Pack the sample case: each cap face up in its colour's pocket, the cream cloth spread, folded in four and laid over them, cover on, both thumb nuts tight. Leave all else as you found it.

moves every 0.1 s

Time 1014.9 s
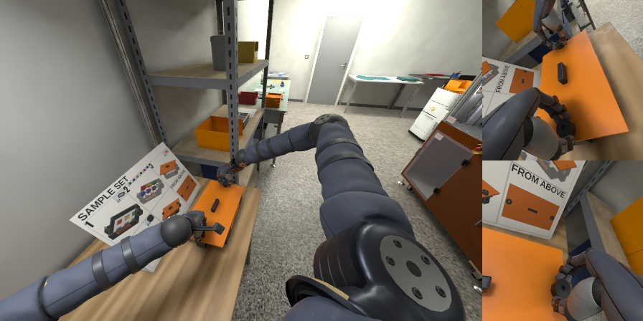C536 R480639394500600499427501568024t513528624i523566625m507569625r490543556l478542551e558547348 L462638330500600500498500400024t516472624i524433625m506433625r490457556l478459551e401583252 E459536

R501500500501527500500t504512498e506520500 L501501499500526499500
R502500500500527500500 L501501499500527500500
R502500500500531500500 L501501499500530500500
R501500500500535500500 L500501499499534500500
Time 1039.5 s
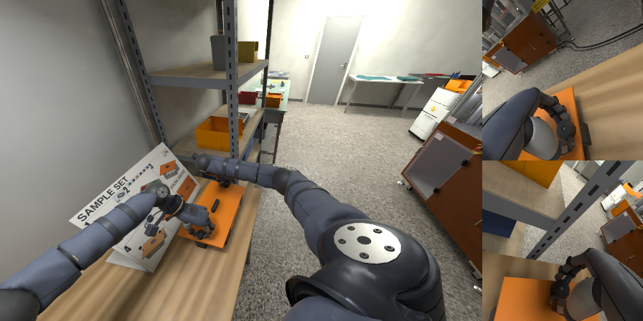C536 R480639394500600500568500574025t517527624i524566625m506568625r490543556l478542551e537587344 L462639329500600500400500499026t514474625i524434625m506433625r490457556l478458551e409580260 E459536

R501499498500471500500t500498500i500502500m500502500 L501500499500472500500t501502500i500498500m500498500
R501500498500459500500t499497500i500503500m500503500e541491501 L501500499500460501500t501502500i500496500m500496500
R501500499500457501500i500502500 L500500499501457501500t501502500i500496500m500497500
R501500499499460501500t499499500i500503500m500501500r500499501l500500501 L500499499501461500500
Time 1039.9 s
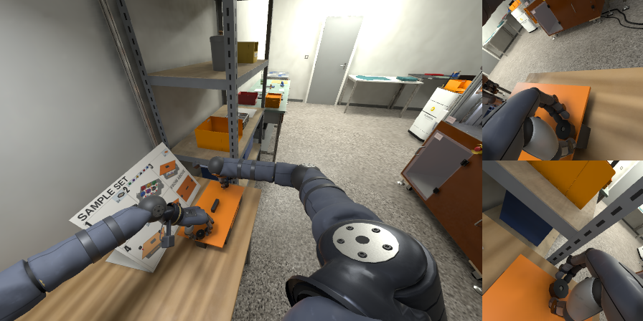C536 R480639395500600500517500599031t517524624i524569625m506571625r490543556l478542551e551584345 L462639329499600500417499445033t515477625i524430625m506429625r490457556l478458551e399576254 E459536

R500500499499463500500t499499500r500499502l500500502 L500500499500464499500i500498500r500500503l501502502e488493491
R499500499500463500500t499499500r500498506l501498505 L501500500500464499500r500501504l500501503e494506492
R500500499500463501500r500499504l500499503 L501500500500464500500r500503504l501502506
R501500499500463501500t499499500i499500500l501498505 L500499500500463500500r500502505l500500504
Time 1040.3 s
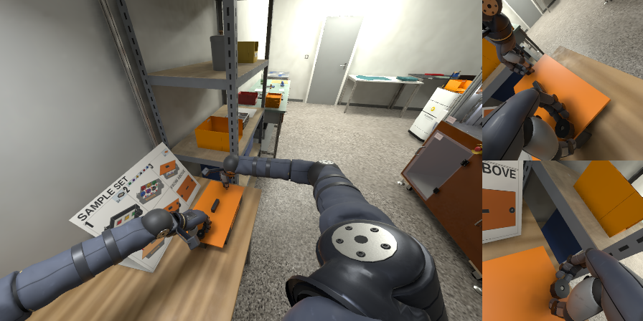C536 R480639394501600500470500595033t516523624i524571625m506571625r490541561l478541555e563580343 L463639329500600499449499414034t515478625i524429625m506429625r490459560l478460554e396576251 E459536

R501499499500463501500r500500502e517484499 L500499501501462500500r500501505l500501502
R500500500500462500500 L500500501501462500500l500500502
R500499501499462500500r500500502l500500502 L499500501500462500500
R500500500499464501500r500500502 L500500501500463500500r500500501
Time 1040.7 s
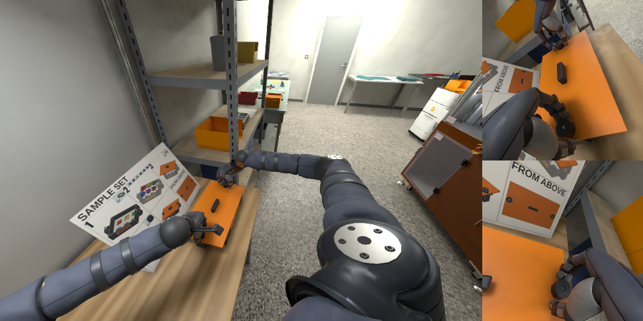C536 R480639394501600499424501565033t515523624i523571625m506571625r490541563l479539558e568575343 L462639329501600500503500400034t515478625i524429625m506429625r490460565l478460558e400583253 E459536

R501499501500465501500r500500502l500500501 L500500501500465501500r500500501l500500501
R501500500501465500500r500500502 L500500500500465501500
R500499500500463501500 L500500500499463500500e528509516
R499500499500461501500r500499501 L500501500499462500500l501501501
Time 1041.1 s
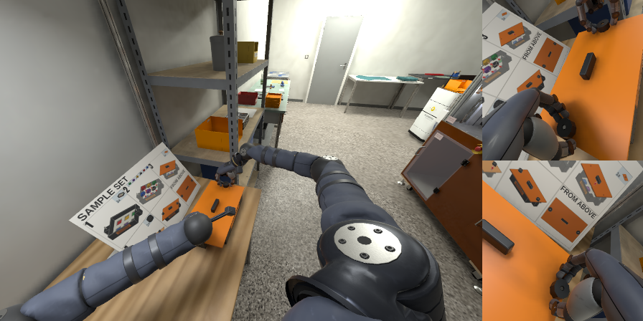C536 R480639394501600500402501519033t515523624i523571625m506571625r490541565l479539559e565577344 L462639330501600500553500415034t515478625i524429625m506429625r490460566l478460559e411589258 E459536

R499499499500466501500t500504500i500495500m500495500r500499501 L500501500499467501500t500494500i500505500m500505500
R499500499500480500500 L500501500500480501500
R500500500500498500500t500504500i500495500m500495500 L500500500500498500500t500494500i500505500m500505500
R500500499500519499500t500502500i500500499m500500499e515492498 L500500498500519500500t501497499i500501499m500501499
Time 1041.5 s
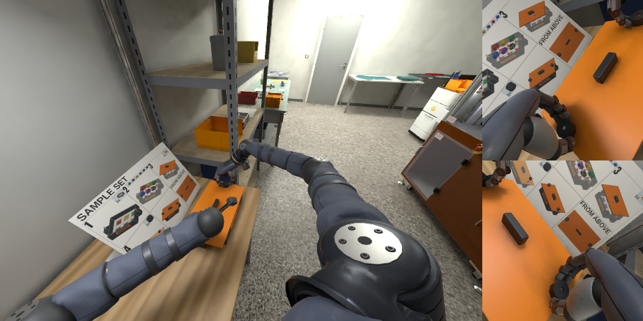C536 R480639394500600500400500493027t515525624i523566625m506567625r490540566l479539559e558579345 L462639330500600500573500432027t515474625i524432626m506432626r490460566l479461559e418591261 E459536

R500500499500534499500t500507498i500498499m500498498r500501498l500500499 L500500498500534500500t501492498i499503499m500503498r500500498l500500499
R500500499501538500500t501512497i499496499m500495498r500500497l501500497 L501500499500539500500t501487496i499506498m500506497r500500497l500500497e468487486
R500499499501537500500t502513497i499495499m500494498 L501499499500537500500t500487496i499507498l501500497
R500499499500536500500i499494498m500493498r500500497 L500499499500536500500i499508498m500507498r500500497
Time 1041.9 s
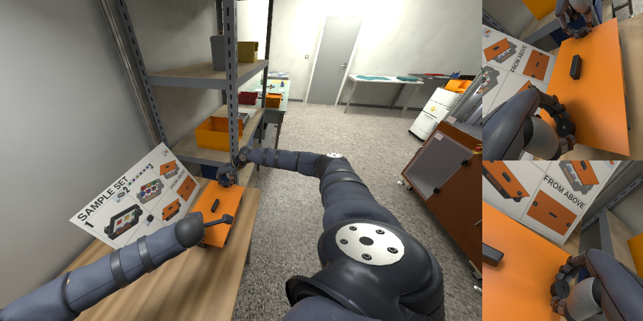C536 R480639394501600500411501545025t514527624i523566625m506568625r490540563l479539557e568574343 L462639329499600500527500404025t516472624i524432625m506432625r490460563l479461557e407586256 E459536

R499499500500536501500i499493498m500492498r500500497l500500498 L500499500500536499500t499488497r500500497l501499497e477487487
R499499500500537501500l500500498e499505499 L500499499500537499500t499489498i499507499
R500499499500538500500t503512497r500500497l500500498 L501499499500538499500t499492498i500505499m500505499r500500497l500500498
R500499500500539500500l500501498 L501500499500538500500t500491498r500499497l500500498e487475498
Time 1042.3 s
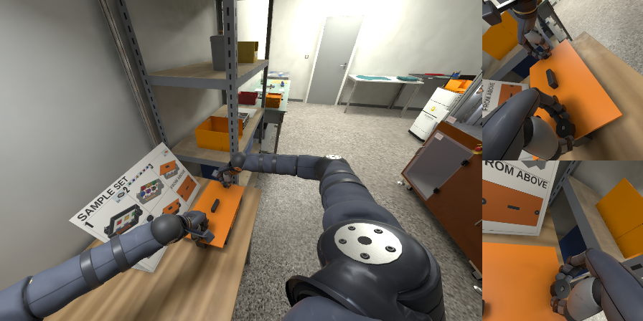C536 R480639394500600500447500585024t515527624i523566625m506567625r490540560l479540554e568575343 L462639329500600499472499404026t514473624i524433625m506432625r490460560l479460554e398580251 E459536

R500499500500537500500 L501500499500536500500l500500498
R500499499500535500500r500501498l500501498 L500499499500534499500r500499498l500499498
R500499499500535500500 L500499499500534499500
R500499500500535499500 L500499499500534500500r499499499l500499499
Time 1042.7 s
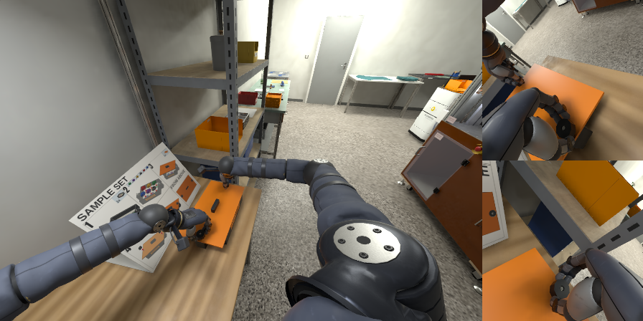C536 R480639394499600500496500600024t516527624i523566625m506567625r491541558l478541552e560580344 L462639329500600500429499430026t515473624i524433625m506432625r491459557l479460552e396573252 E459536

R500499499500535499500r499501499l500501499 L501499499500535500500
R500499499500537499500 L501499499500536500500e516520508
R501499500499542500500e461508502 L501499499500542499500i499504499r500499499l500499499
R501499499499547500500t501512497r500501499l500500499 L501499499500547499500t500489497
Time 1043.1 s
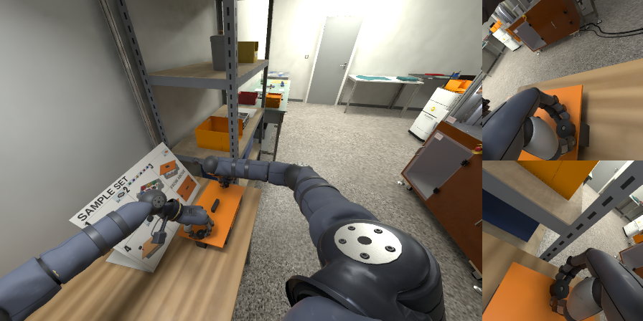C536 R480639395499600500551500586024t516527624i523566625m506567625r490542557l478542552e546584345 L462639329500600499402500480026t515473624i524433625m506432625r490458556l478459551e403579256 E459536

R501499499500535499500 L502499499500536499500t500487497i499505499m500505498r500499499
R500499498500516499500 L502499498500517500500t500486496i499506499m500506498
Lt500485496r500499500
Li499505499
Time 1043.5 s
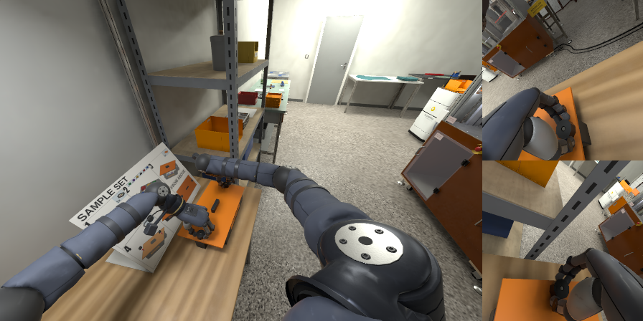C536 R480639394500600500570500571024t516527624i523566625m506567625r490542556l478542551e537586345 L462639329500600499400501503025t514474624i523434625m506433625r490457556l478458551e410580261 E459536

Rt500511497i499494499m500494498r500501500 Lt501486496i500504499m500505498
R500499498500495500500t500505499i500497500m500497499 L501499499501496500500t500494499i500502500m500502500
R501499498500489500500t500499500i500501500m500501500r500499500 L502499499501490500500t500501500i500499500m500499500
R501499499500477500500t500498500i500502500m500502500r500499500 L501499499500477501500t500502500i500498500m500498500r500501500
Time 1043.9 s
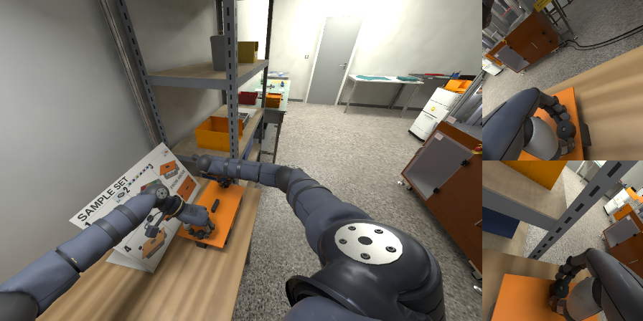C536 R480639394500600500564499576026t517526624i524567625m506568625r490543556l478542551e539586345 L462639329501600500400501497027t514475625i524434625m506433625r490457556l478458551e409580260 E459536

R500499499499464500500t499497500i500503500m500503500e534491502 L501500499500463501500t501502500i500496500m500497500
R500500499499458500500i500502500 L500500499500458501500t501502500m500497500
R501499499500460500500 L500499499501460500500
R501500499500463501500m500501500r500499502l500499502 L500499500501463500500i500499500r500501502l500501501e485494488
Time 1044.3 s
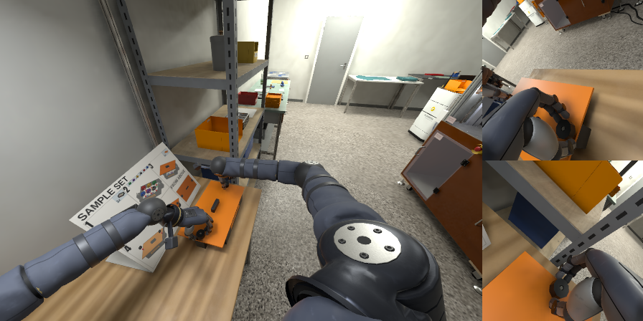C536 R480639394501600500514500599031t516524624i524570625m506570625r490542556l478542551e553582345 L462639329499600500417499444033t515478625i524430625m506429625r490458556l478458551e398578253 E459536

R500500500500465501500t499499500r500499504l500499503 L500500500500464499500i500499500r500503503l501502505
R500500500500465500500i500501500l501497504 L501501500499465499500r500501506l500501504
R500500500500465500500r500499506l501499505e522487497 L500500500500465500500i500499500l501502504
R501500499499465501500 L501500500500464500500r500501503l500501504
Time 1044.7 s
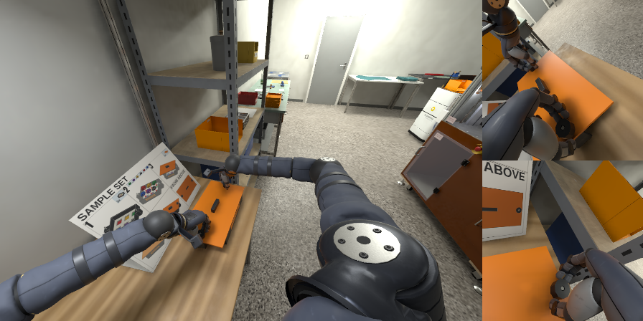C536 R480639394501600500457500590033t515523624i524571625m506571625r490540562l478539556e564578344 L462639329500600499462499408034t515478625i524429625m506429625r490460562l479461556e396578251 E459536

R501500500499464501500r500500504l500500503e514486499 L501499501500463500500r500500502l501501504
R501500500500463500500r500500502 L500499501500463500500r500500502
R500499501500464500500r500500502l500500502 L499500501501463501500r500500502
R501500501500465500500 L499500500500464501500r500500502
